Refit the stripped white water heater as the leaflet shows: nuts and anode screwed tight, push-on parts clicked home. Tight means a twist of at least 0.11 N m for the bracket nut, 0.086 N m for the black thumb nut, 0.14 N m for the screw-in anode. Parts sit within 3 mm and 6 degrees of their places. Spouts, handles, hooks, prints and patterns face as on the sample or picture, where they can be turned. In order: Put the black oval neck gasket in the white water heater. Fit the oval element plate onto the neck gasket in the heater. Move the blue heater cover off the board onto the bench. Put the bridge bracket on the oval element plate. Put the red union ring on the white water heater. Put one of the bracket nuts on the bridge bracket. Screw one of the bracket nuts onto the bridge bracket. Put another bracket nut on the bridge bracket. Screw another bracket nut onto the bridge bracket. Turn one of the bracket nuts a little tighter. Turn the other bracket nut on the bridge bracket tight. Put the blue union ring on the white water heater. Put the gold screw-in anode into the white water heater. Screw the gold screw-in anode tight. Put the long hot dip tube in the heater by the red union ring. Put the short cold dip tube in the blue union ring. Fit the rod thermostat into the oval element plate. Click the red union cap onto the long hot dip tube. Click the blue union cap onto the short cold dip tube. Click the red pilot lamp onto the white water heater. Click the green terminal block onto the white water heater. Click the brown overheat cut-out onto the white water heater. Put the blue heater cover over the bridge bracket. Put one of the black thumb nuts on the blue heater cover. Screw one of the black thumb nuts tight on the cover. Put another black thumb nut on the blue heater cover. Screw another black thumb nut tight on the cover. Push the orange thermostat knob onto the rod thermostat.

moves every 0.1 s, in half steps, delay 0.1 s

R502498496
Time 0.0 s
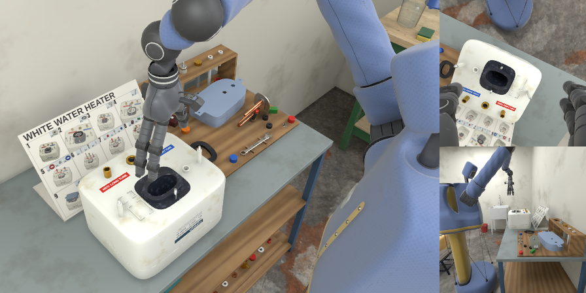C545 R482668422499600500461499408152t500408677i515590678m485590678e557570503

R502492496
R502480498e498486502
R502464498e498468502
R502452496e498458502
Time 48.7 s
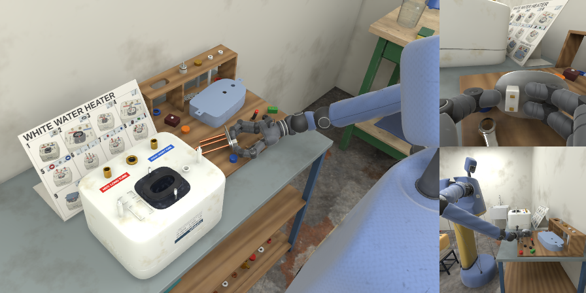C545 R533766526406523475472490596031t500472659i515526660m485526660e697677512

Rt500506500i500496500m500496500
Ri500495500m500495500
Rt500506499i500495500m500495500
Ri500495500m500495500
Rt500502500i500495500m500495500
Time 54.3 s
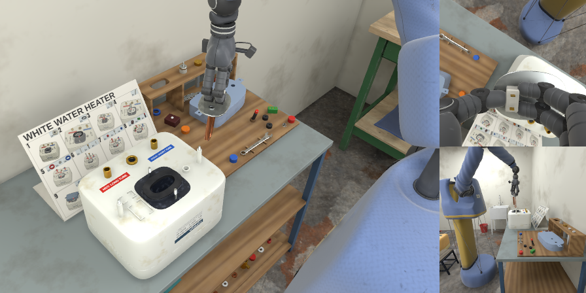C545 R513673475500600492471492405012t500481658i515516660m485516659e617576510

R471496448514456501500e453406427
R466494442512444501500e452422433
R471494452504440500500e466466464
R476498463498440500500e471486482
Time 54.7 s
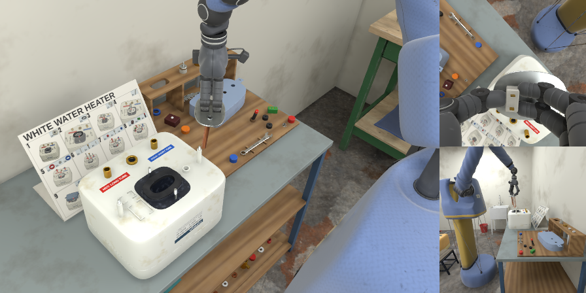C545 R507673466502600500503500400012t500481658i515516660m485516660e609562498

R474500466498440502500e467488482
R467500460498440502500
R461500452498440500500
R463500458500440500500
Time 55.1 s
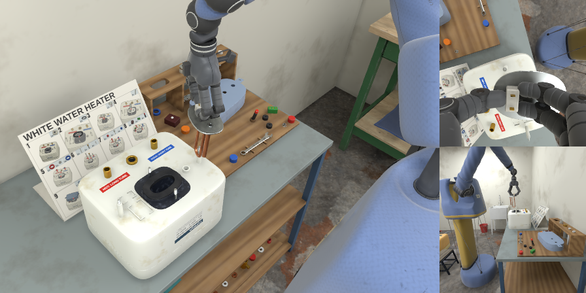C545 R501674458501600500547499412012t500481658i515516660m485516660e602558493

R468500468500440500500
R474500474498440500500e469504492
R476502475498442500500
R474502476498442502500
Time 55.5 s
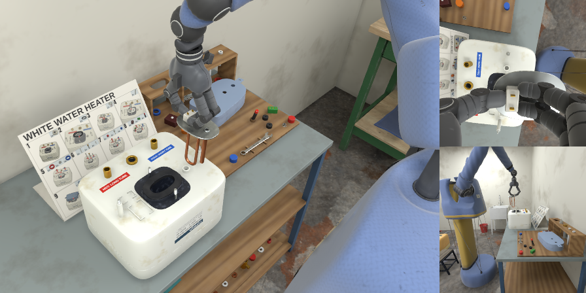C545 R494675451502600500584498445012t500481658i515516660m485516660e591557488

R470500472500440502500
R466502470500440500500e462490474
R466504470500440500500e460488471
R466504470498440500500e464492472
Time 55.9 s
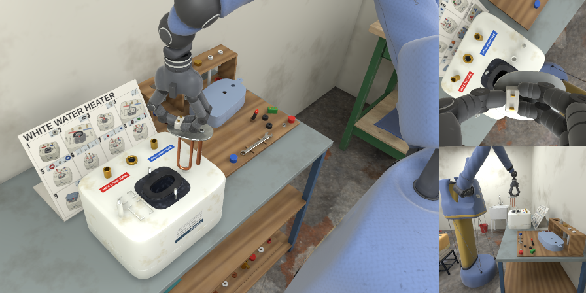C545 R488676447502600501598499482012t500481658i515516660m485516660e585555485

R466504472498440500500
R466502472500440500500
R468502470500442500500
R466504468500440500500
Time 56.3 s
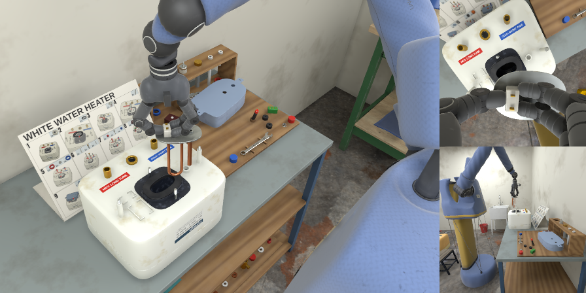C545 R480677441501600501596498527012t500481658i515516660m485516660e578553478

R466504470498440500500e466492468
R470506474498444500500
R477508477500452502500
R483518485500470502500
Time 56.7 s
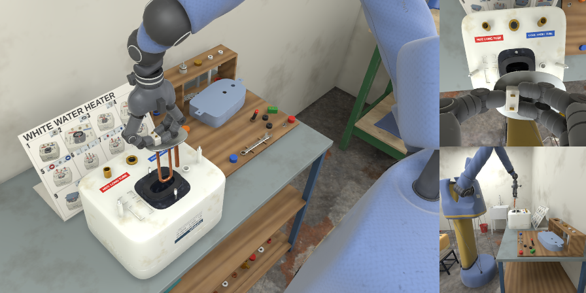C545 R473679436501600501576498565012t500481658i515516660m485516660e571551471

R491524491
R498518496500498500500
hold
hold
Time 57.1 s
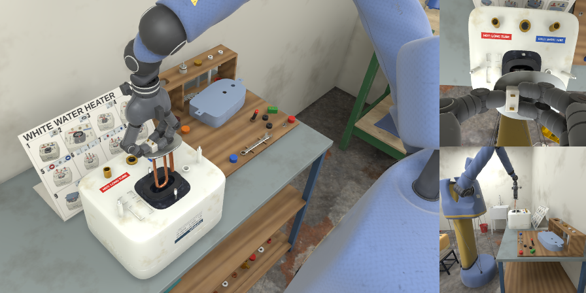C545 R472684435500600501570499572012t500481658i515516660m485516660e567553470

hold
hold
hold
R500498500
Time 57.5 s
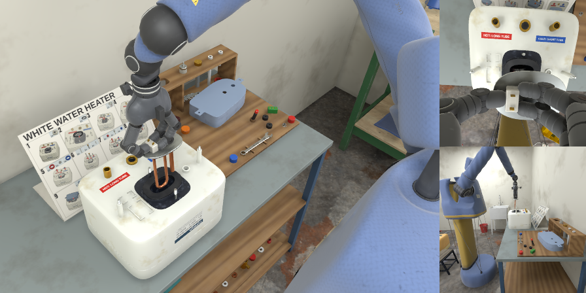C545 R472684434500600501570499572012t500481658i515516660m485516660e567553470

R502498500
hold
hold
hold
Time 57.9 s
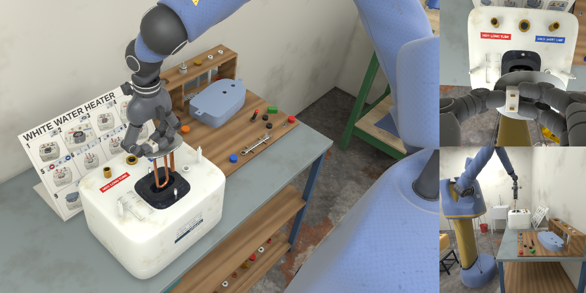C545 R472684435500600501570499572012t500481658i515516660m485516660e567553471

R500514496504500500500
R500536498
R498554498506498502500i500485490
R498564498506498502500e466526504
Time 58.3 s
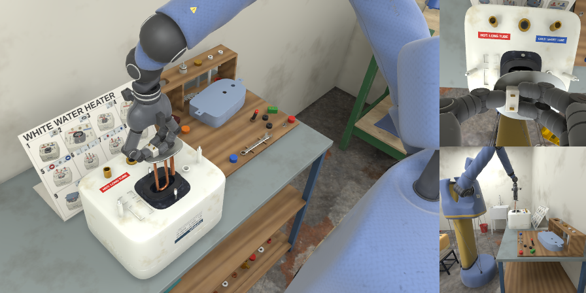C545 R472690435500600503570498572012t500481658i515516660m485516660e565554471

R500570496506498504500e462530504
R500568496506498504500e464532506
R500568498506498504500e462534504
R500566498506500504500
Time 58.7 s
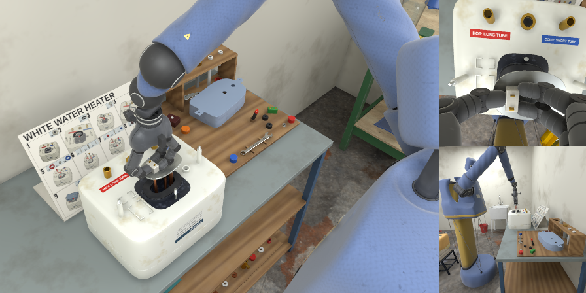C545 R471707435498600508569496573012t500481658i515516659m485516660e556562472

R500560498506500504500
R500548498506498502500
R500526496
hold
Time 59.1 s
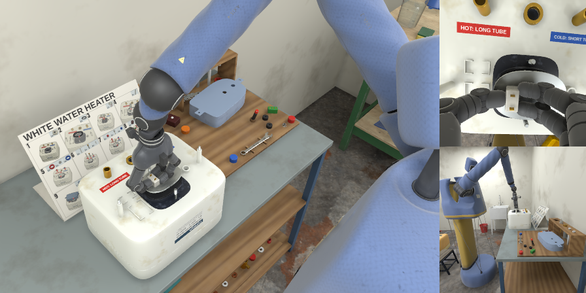C545 R471718436496599511568494573012t500481658i515516659m485516660e550567472

hold
hold
hold
R500500498502502502500
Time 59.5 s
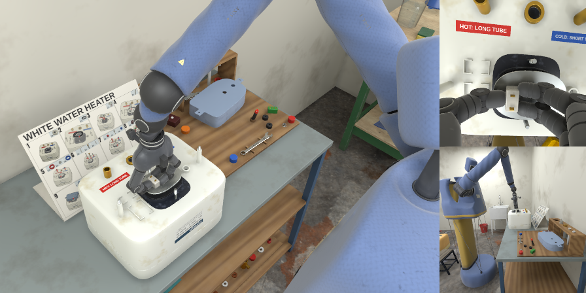C545 R471718436496599511568494573012t500481658i515516659m485516660e549568472

R502504498
R502506498
R502506498
R500506496
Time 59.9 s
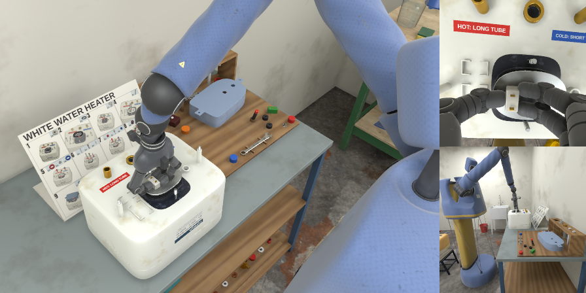C545 R471720436495599512569495572012t500481658i515516659m485516660e549568473

R500506496
R500506498
R500506498
R500506496
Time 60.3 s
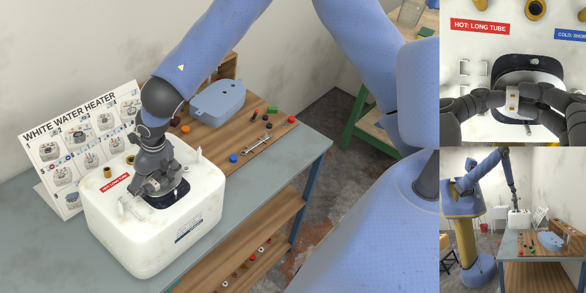C545 R471722436495599512569495572012t500481658i515516659m485516660e548570473

R502504496
hold
R500496496
hold
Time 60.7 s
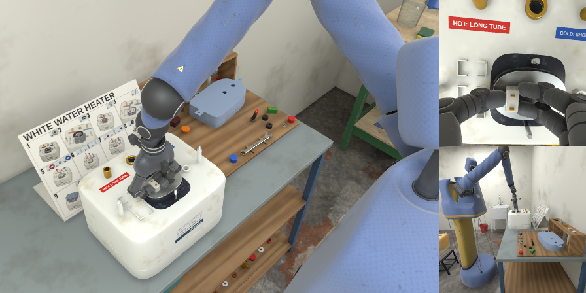C545 R471723436495599512569495572012t500481658i515516659m485516660e548571473

hold
hold
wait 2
R500498498500500500500
R500500498t500511495i500488493m500490495
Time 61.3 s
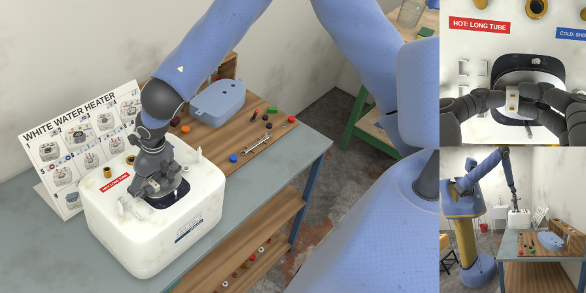C545 R471723436495599512569495572012t500481658i515516659m485516660e547571473

Rt500504499i500496498m500496499
Rt500499500i500501500m500501500
Rt500498500i500502500m500502500
Rt500497500i500503500m500503500
Rt500496500i500504500m500504500
